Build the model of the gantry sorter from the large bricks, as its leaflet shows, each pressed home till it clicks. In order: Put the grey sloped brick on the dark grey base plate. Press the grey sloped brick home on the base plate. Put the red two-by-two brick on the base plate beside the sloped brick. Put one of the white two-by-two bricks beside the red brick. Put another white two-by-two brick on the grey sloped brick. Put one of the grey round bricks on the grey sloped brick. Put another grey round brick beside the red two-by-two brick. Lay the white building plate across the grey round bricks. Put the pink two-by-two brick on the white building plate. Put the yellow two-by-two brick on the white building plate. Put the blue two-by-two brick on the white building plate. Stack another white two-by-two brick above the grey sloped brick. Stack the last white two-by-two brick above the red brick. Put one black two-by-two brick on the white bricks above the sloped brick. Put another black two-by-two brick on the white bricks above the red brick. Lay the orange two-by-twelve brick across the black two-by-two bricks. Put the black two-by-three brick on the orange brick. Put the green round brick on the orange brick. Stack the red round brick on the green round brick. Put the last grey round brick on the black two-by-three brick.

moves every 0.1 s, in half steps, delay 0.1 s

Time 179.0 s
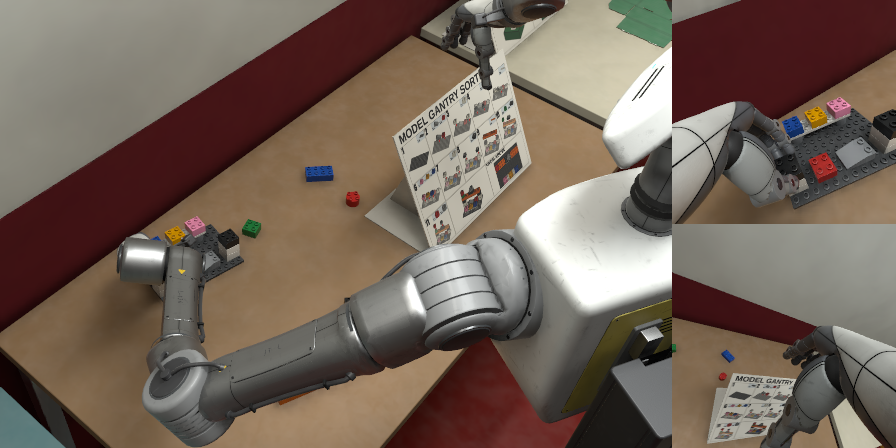C547 R572701536500600500462500593104t509490633i525612635m507613635r489613631e664661539 L436810500524595519564499423025t515471633i527430635m507430635r489453560e471740390

Lt503460483
L502510496t501478494i497511497m499510497
L502502496t500501500i500501500m500501500
L503498498i500499500m500499500
L503498498
L505496497t500499500i500499500m500499500
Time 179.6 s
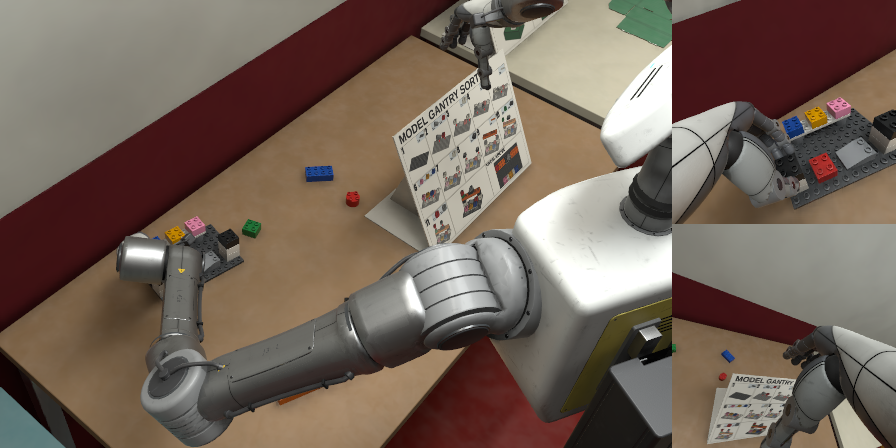C547 R571701536500600500462500593104t509490633i525612635m507613635r489613631e664661539 L436810500524595518564499423029t515474634i527429635m507429635r489453560e470740390

L505494497t500500499i500499500
L503490498t499504500i500495500m500496500r500500501
L502484499t499507500i499491500m500491500r500502505
L509474496r500501505
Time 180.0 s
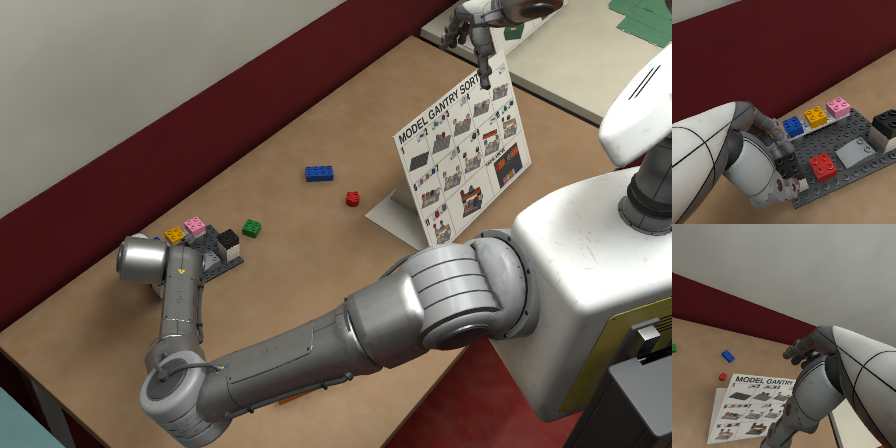C547 R572701536500600500462500593104t509490633i525612635m507613635r489613631e664661538 L436809499524595519564499423035t514476633i527425635m507425635r489453561e470740389

L520462490498500501500t500502501r500501506
L541458478498502504500r500501505
L566464462496504505500r500502505
L584474452495506506500
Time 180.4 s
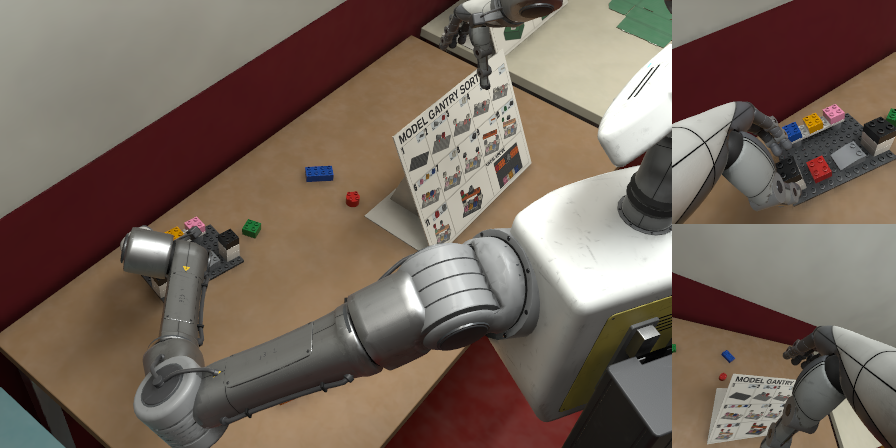C547 R571701536500600500462500593104t509490633i525612635m507613635r489613631e664661538 L442802496522596517564499423045t514480634i526419635m507419635r489455569e470738381

L590484448495508506500r500501502e512498447
L593490448495508506500i499500500e514500451
L594494450493508507500
L593496451493508507500
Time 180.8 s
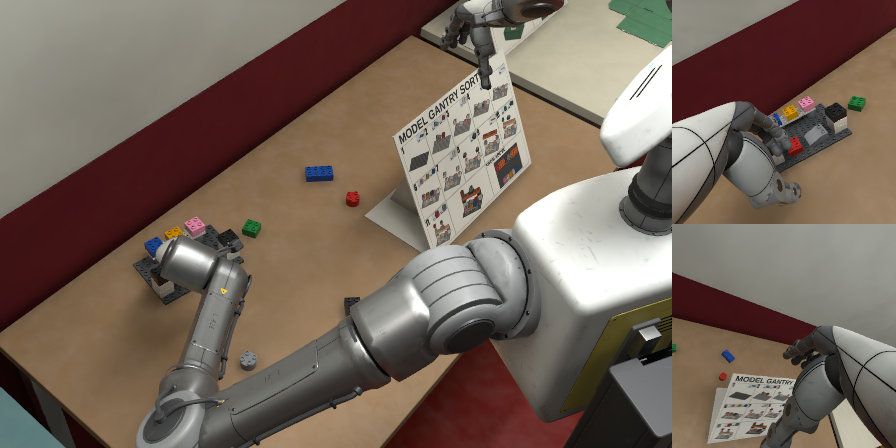C547 R572701536500600500462500593104t509490633i525612635m507613635r489613631e664661539 L461798485517598513560500420045t514480634i526419635m507419635r489457571e474739369

L593498448495506506500
L593500448495506506500
L593502448495508506500
L593504448495508506500
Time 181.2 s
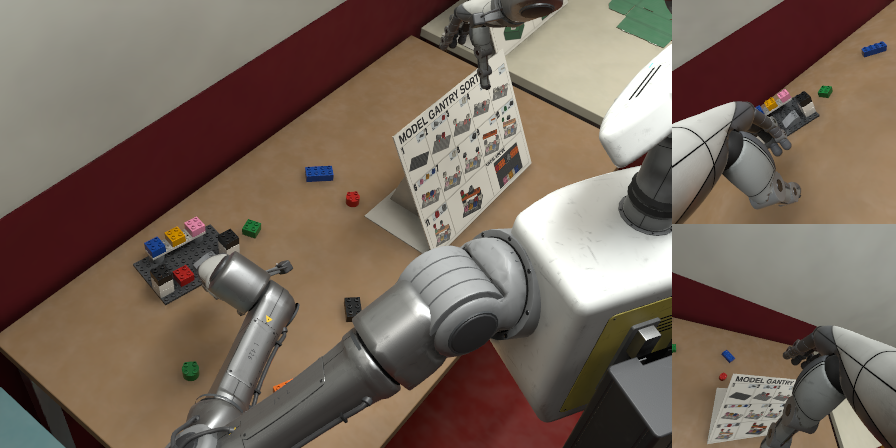C547 R572701536500600500462500593104t509490633i525612635m507613635r489613631e664661539 L477798476512599509557500418045t514480634i525419635m507419635r489457571e479742361

L593506448493508507500e530520473
L594508450493508507500e534522476
L592512449495506506500e541526475
L590520450495506506500
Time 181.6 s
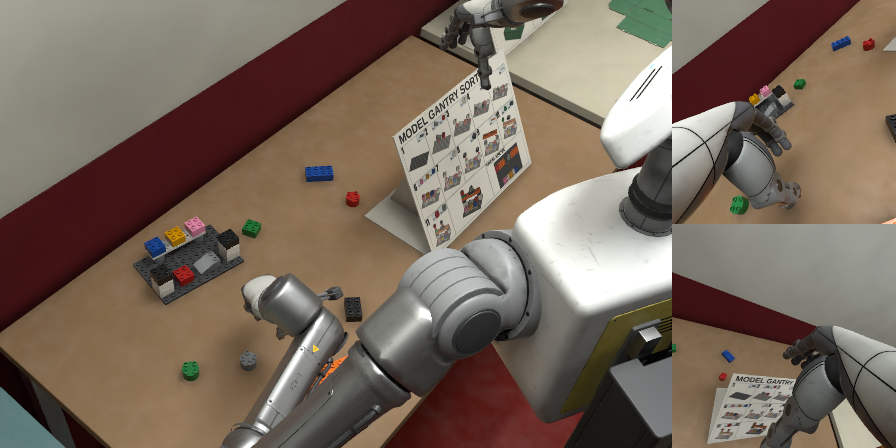C547 R572701536500600500462500593104t509490633i525612635m507613635r489613631e664661539 L499799463506600504552500415045t514480634i525419635m507419635r489457571e490748352

L590526450495508506500
L577534457495506506500
L556544468496504505500
L535544480
